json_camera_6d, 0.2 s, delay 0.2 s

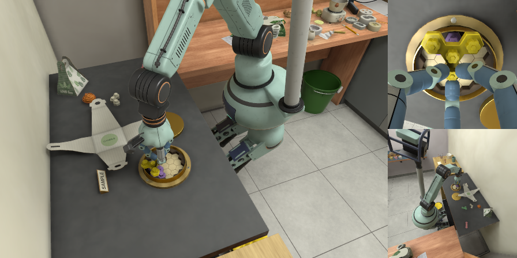R -102 81 803, -2 70 72, -32 -68 66, 10, tips 0 -13 146, 11 6 146, -11 7 146. Base. Camera 706, 0 -70 -71
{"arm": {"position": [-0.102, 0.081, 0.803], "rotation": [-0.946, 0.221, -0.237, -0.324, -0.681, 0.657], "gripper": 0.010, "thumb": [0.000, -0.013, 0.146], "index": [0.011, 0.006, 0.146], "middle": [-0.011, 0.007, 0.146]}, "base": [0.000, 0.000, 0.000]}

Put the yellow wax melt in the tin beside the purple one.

{"arm": {"position": [-0.077, 0.069, 0.844], "rotation": [-0.928, 0.262, -0.266, -0.373, -0.674, 0.637], "gripper": 0.000, "thumb": [0.000, -0.005, 0.142], "index": [0.000, 0.000, 0.140], "middle": [-0.001, 0.000, 0.140]}, "base": [0.000, 0.000, 0.000]}
